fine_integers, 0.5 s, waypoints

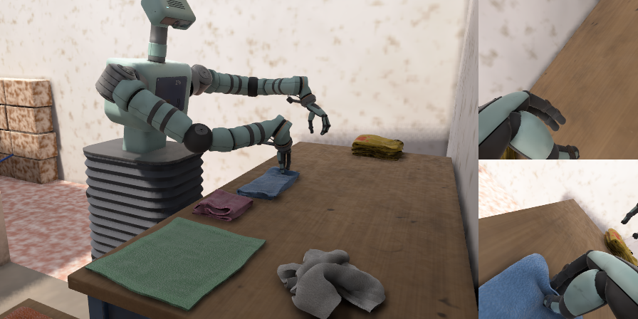R 498 147 824, 0 3 -100, 0 100 3, 4, tips 13 31 104, 18 47 105, 4 47 105. L 563 357 942, 0 0 -100, -98 18 0, 32, tips 12 -17 105, 18 -61 106, 4 -62 105. Base. Camera 936 -1162 1214, -41 88 -25, 90 43 1
49818,14693,82404,-71,-31390,-452,403,1262,3055,10403,1796,4692,10536,373,4745,10516,56322,35665,94207,20147,-24097,40,3181,1236,-1696,10467,1812,-6117,10554,379,-6155,10509,0,0,0

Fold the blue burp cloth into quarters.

49749,13725,84941,-60,-31392,-470,158,1345,3219,10364,1786,4511,10540,379,4650,10474,56235,35668,94223,20151,-24100,40,3186,1249,-1696,10436,1808,-6122,10552,382,-6160,10505,64,-7,1
